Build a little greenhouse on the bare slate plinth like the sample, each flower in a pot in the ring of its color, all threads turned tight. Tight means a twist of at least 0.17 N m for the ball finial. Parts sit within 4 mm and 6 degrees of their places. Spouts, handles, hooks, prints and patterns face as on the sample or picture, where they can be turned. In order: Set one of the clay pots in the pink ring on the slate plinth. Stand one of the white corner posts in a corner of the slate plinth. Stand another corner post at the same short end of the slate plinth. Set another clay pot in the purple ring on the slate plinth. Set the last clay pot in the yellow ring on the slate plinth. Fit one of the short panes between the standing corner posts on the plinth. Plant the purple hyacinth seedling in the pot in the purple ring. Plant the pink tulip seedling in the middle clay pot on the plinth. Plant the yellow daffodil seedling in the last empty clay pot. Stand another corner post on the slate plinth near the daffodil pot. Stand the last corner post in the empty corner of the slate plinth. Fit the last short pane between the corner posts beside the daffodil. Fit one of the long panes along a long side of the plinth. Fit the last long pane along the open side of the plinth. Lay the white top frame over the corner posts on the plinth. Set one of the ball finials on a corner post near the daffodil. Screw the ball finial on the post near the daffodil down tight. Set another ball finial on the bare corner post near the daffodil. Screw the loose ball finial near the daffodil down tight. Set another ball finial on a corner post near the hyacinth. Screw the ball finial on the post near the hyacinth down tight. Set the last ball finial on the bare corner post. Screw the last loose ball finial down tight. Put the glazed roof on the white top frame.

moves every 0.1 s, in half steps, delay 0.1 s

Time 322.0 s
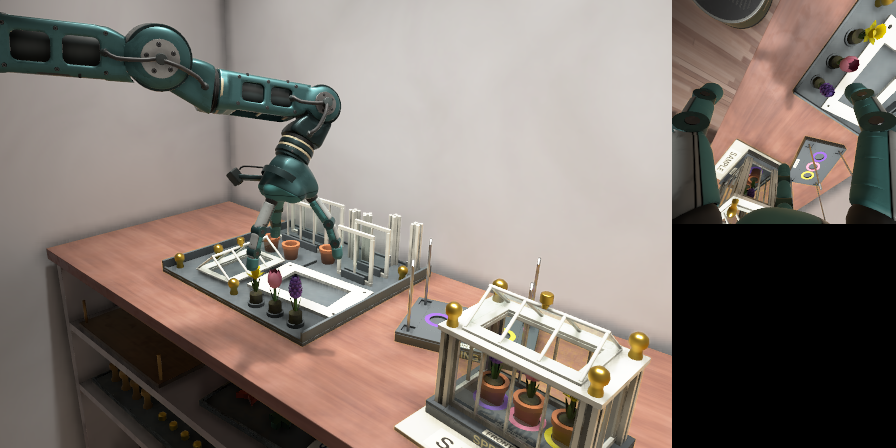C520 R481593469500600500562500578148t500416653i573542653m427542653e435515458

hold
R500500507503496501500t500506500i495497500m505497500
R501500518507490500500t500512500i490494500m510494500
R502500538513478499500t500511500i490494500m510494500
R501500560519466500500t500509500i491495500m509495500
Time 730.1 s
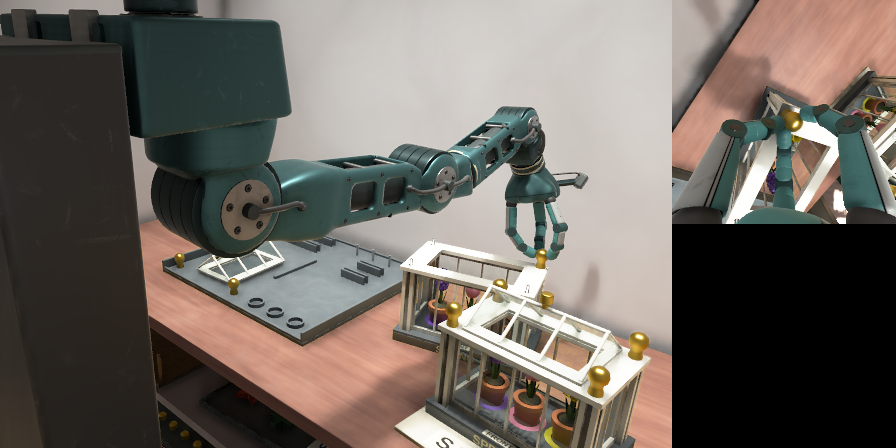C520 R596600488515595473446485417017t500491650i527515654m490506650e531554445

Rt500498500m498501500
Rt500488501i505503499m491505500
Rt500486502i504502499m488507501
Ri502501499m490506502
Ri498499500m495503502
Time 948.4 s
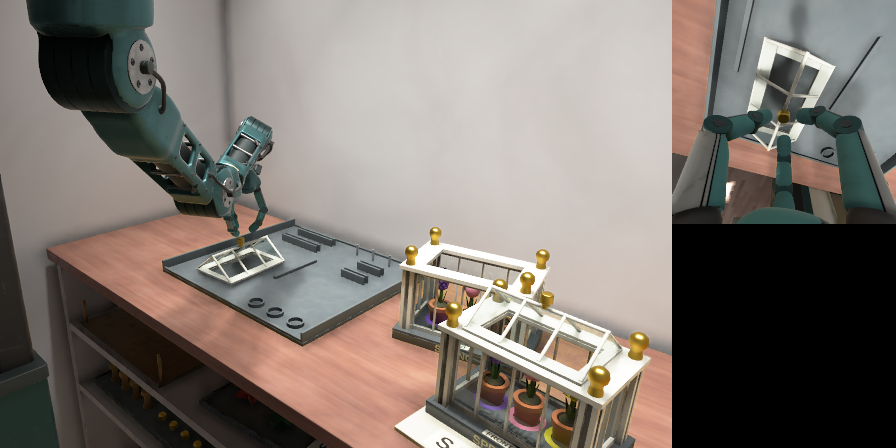C520 R446617559501600500565500424033t500475652i522513652m478513652e444572482

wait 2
R500508496
R499518494499498503500t500503499i496498498m505497498
R499530494t500501500i499499500m501499500
R501532497t500502499i497498499m503498499
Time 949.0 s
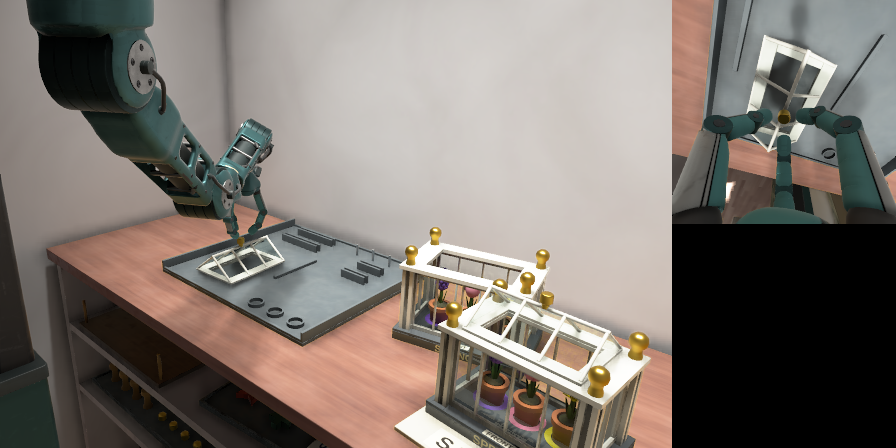C520 R446619558500600500566500424032t500476652i521512652m479512652e444573481

R501528497t500505498i493496497m507496497
R500518500t500499501i501501501m500500501
R500508500t500502500i498499500m503498499
R500502500t500497502i504502503m495503503
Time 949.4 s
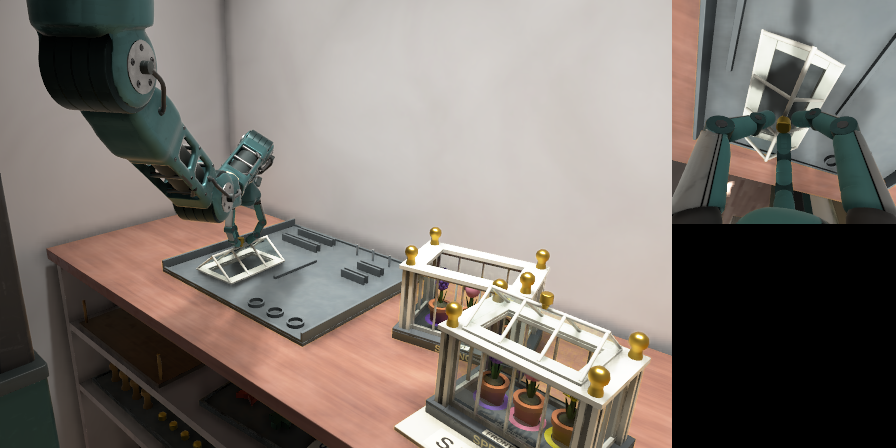C520 R446625558499600500566500425022t500479651i517510650m484509650e444574480

hold
Rm496502501
hold
hold
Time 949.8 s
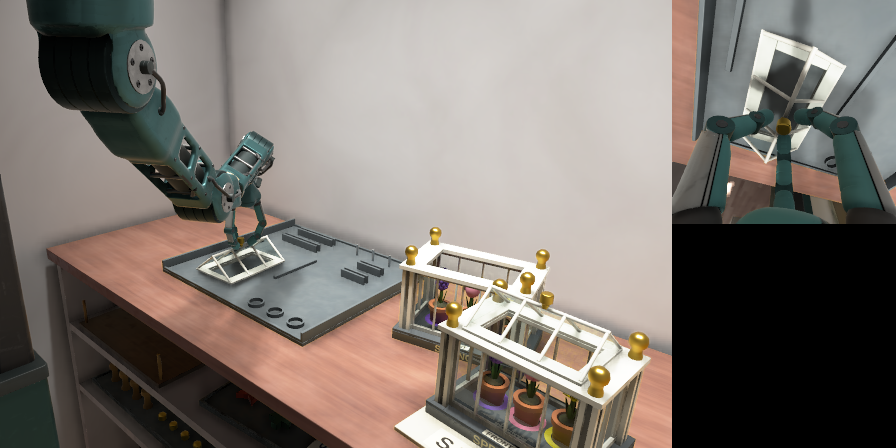C520 R446625558499600500566500425030t500477653i520512653m480512652e444574480

Rt500505500i495497500m504498500
hold
Rt500505500i495497500
Rt500505500i495497500m504498500
Rt500505500i495497500m504498500
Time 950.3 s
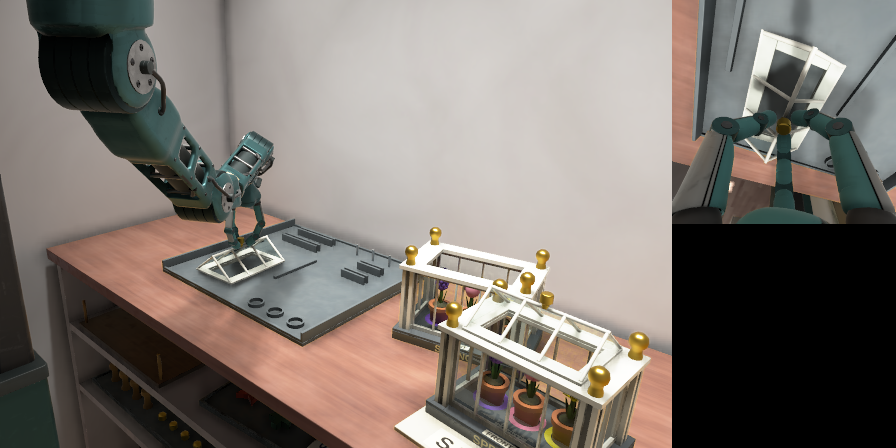C520 R446625558499600500566500425021t500481653i516509653m483510652e444574480

Rt500505500i495497500m504498500
Rt500500499i499499499m504497500
Rt500500499m505497500
Rt500506498i493496497m504498498
Rt500510497i489493495m507496496
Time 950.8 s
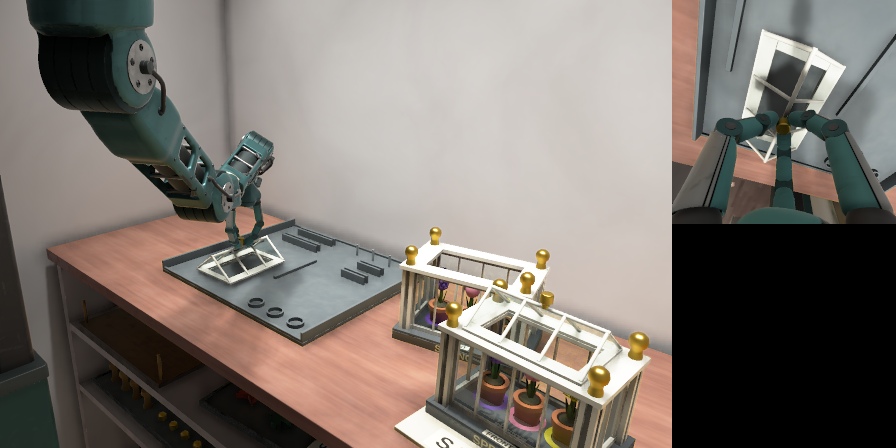C520 R446625558499600500566500425015t500483653i514508653m487507653e444574480

Rt500511496i487492494m508495495
Ri489493494m508495495
R503496498500502500500
R509486495500504500500
R521470488500508500500
R538454477500512500500
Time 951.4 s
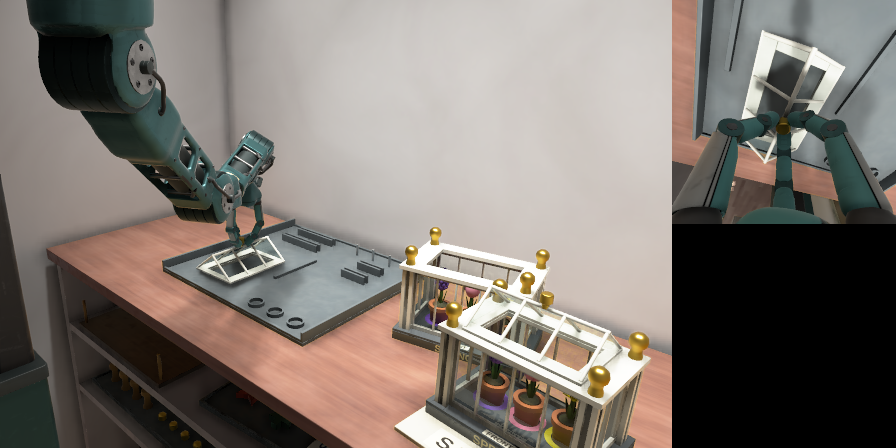C520 R446624557499600500565500424013t500485653i512507653m487507652e444574480

R556446466500518500500
R575444457500524500500t500511495i489492494m510494495
R583448452499528498500i488492493m511493494
R585450451499528498500i489493494m510494494
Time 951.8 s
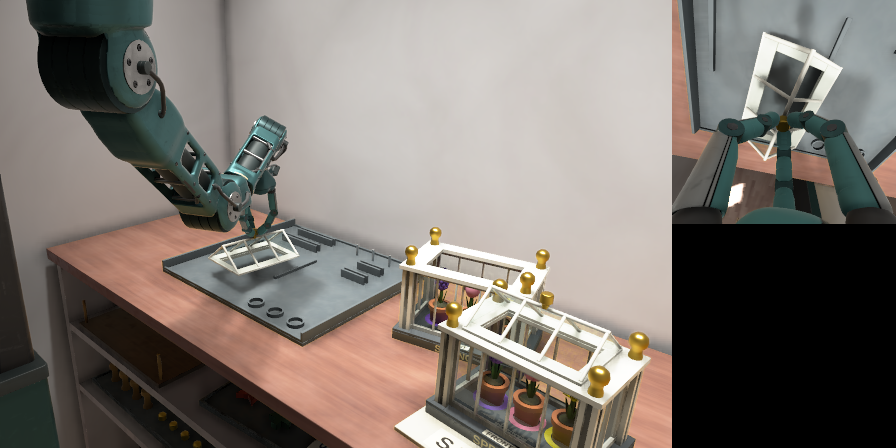C520 R457614551499600500555501416012t500485653i511507653m487507652e448577476

R584452449497528499500i488492493m511493493
R585450448498530501500t500511494i488492493m512492493
R586448450500530500500i488492493m512492493
R585450451500530500500i488492493m512492493
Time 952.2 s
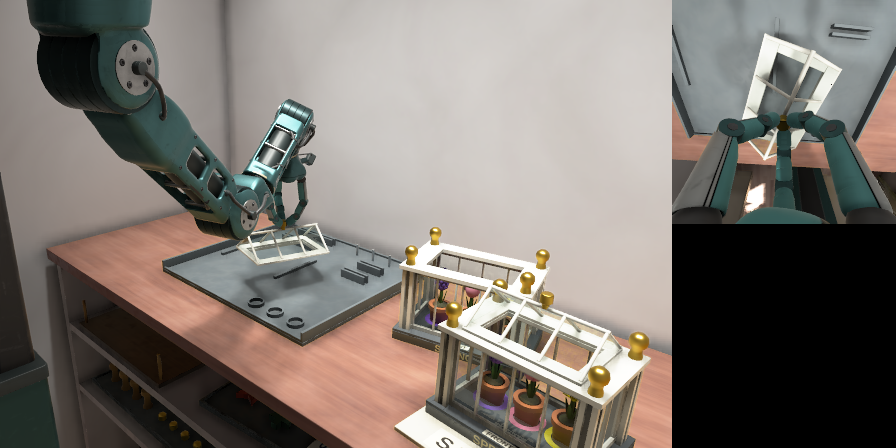C520 R475604540499600500536500407012t500485653i511506653m487507652e456578472

R585450448499528498500t500511495i488492493m512492493
R585450448497528499500
R586450450497528499500
R585450451500530500500
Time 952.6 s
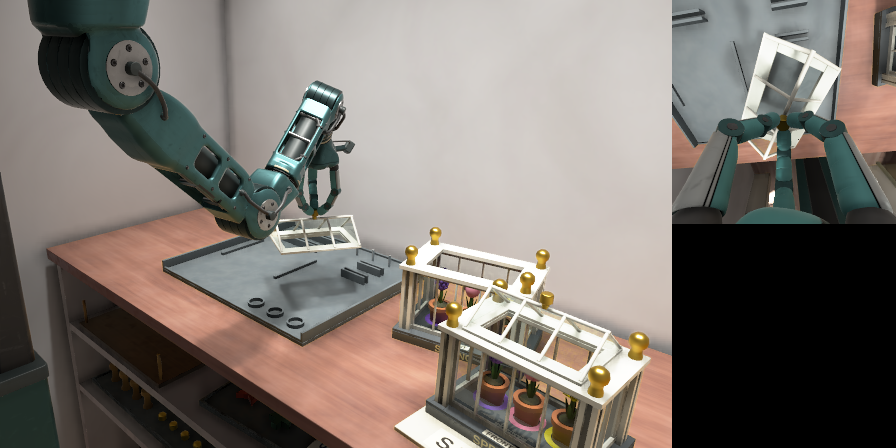C520 R493593529500600500516500401012t500485653i511506653m487507652e466575469

R585450451500530500500
R585450448499530498500
R585450448499528498500
R585450448499528498500i488492493m511492493
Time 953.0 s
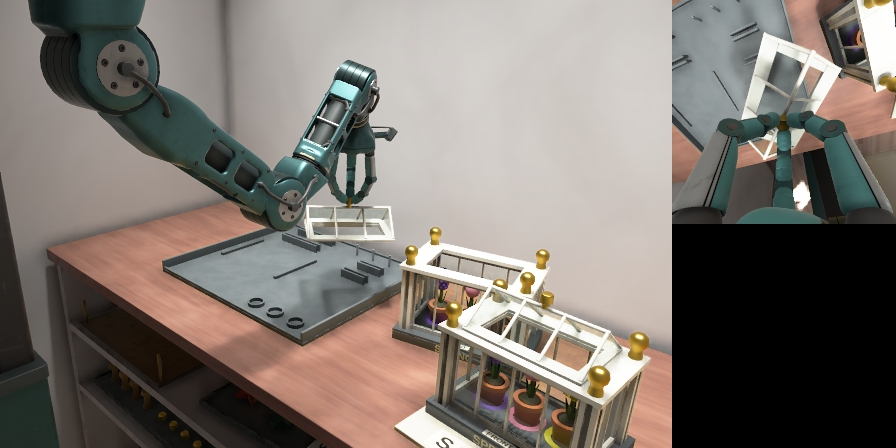C520 R511583519499600500494500400012t500485653i511506653m487507652e476570466

R586458450500530500500i488492493m511492493
R590468448500530500500i488492493m511492493
R591478445499530498500i488492493m511492493
R594486443499532498500i488492493m511492493
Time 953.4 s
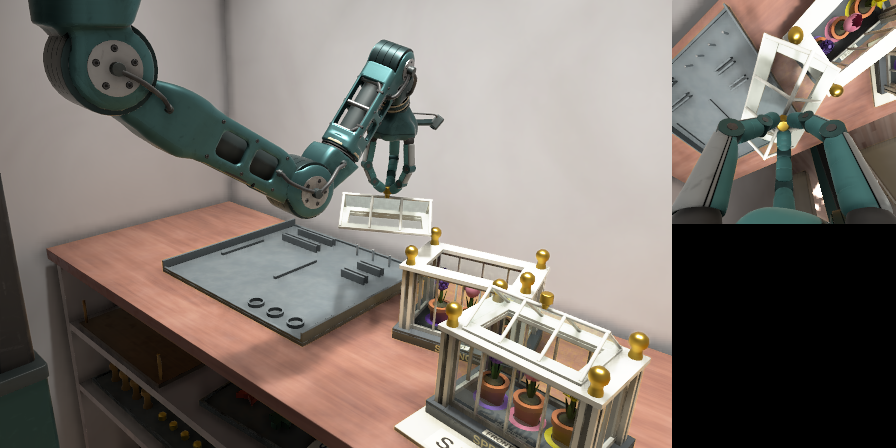C520 R529574508499600500473500404012t500485653i511506653m487507652e487563462

R594492443500532500500i488492493m511492493
R594494443500532500500i488492493m511492493
R592496447499532498500i488492493m511492493
R585500451499530498500i488492493m511492493
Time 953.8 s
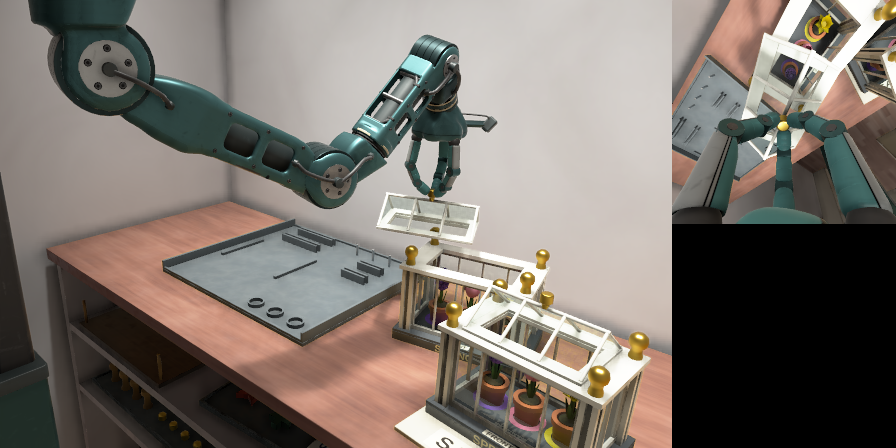C520 R549573496499600500452499413012t500485653i511506653m487507652e496556455

R568510458501524497500i488492493m511491493
R551524469501518497500i488492493m511491493
R532528480499512498500i488492493m511491493
R519522489499506498500i489492493m511491493
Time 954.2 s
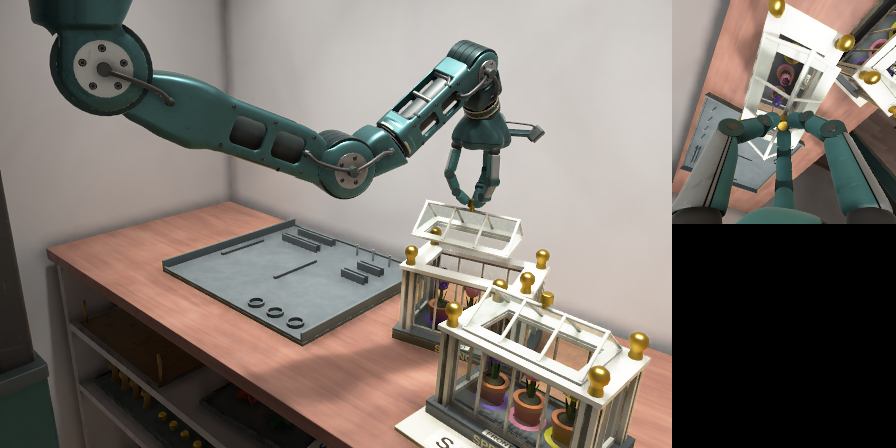C520 R564575487499600500436499423011t500485653i511506653m487507652e502551450

R509514495i489492493m511491493
Ri489492493m511491493
Ri489492493m511491493
Ri489492493m511491493
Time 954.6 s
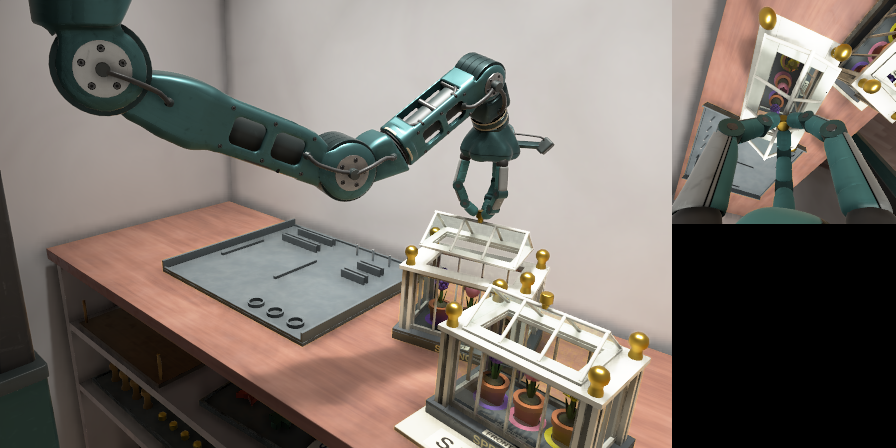C520 R567579485500600499434499425011t500485653i511506653m487507652e502552449

Ri489492493m511491493
Ri489492493m511491493
Ri489492493m511491493
Ri489492493m511491493
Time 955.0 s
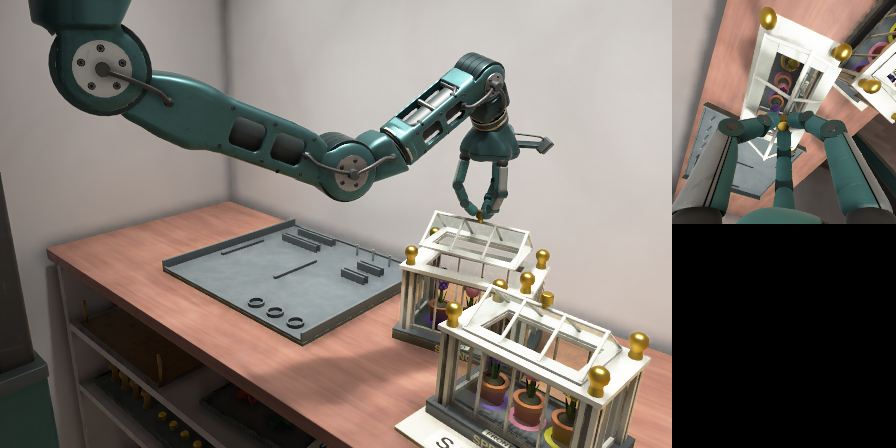C520 R567579485500600499434499425011t500485653i511506653m487507652e502552449

Ri489492493m511491493
R500504500i489492493m511491493
R499516498501498497500i489492493m511491493
R499528498500496496500i489492494m511491493
R499534498501496497500i489492494m511491493
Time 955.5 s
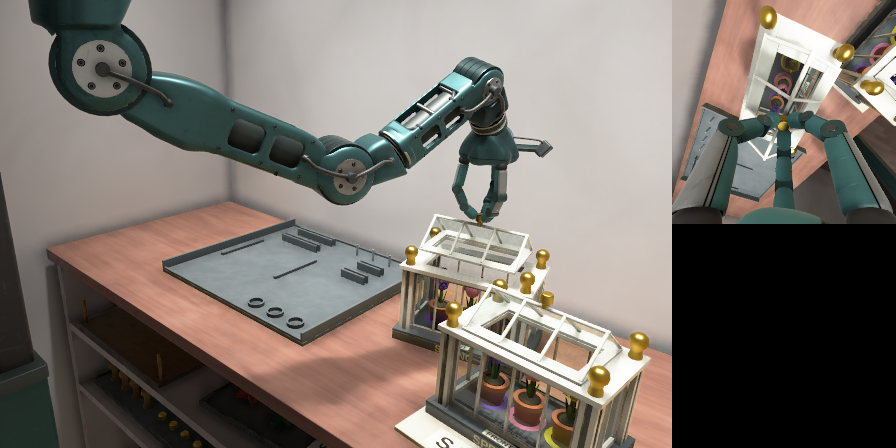C520 R567581485501600499435500424011t500485653i511506653m487507652e501553449

R497532499502498499500i489492494m511491493
R498524501t500512494i489492493m511490493
R500514500i489492493m511490493
R500504500i489492493m511490493
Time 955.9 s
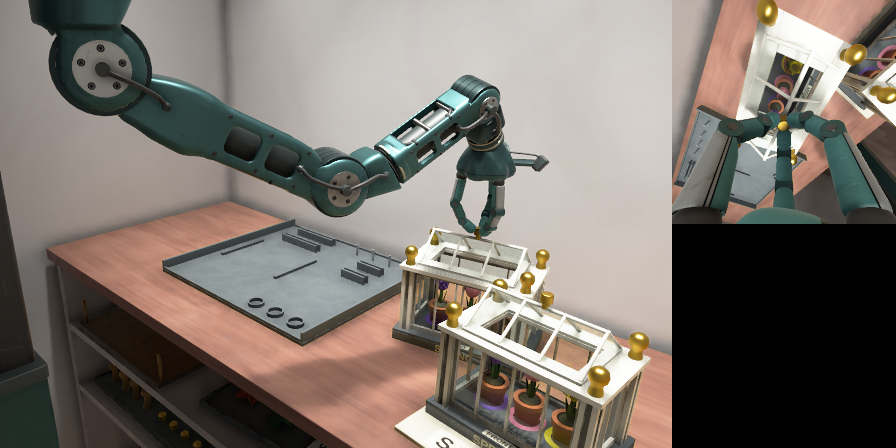C520 R567587485502600500436501423011t500486653i511506653m487507652e499557448

Ri489492494m511490493
Ri489492494m511490493
Ri489492494m511490493
Ri489492494m511490493
Ri489492494m511490493
Ri489492494m511490493
Ri489492494m511490493
Rt500506497i495496497m506495497
Rt500501500i499500500m501500500
Rt500499500i501500500m499500500
Rt500498500i501501500m499501500
Rt500498499i502501499m498501499
Rt500498499i502501499m498501499
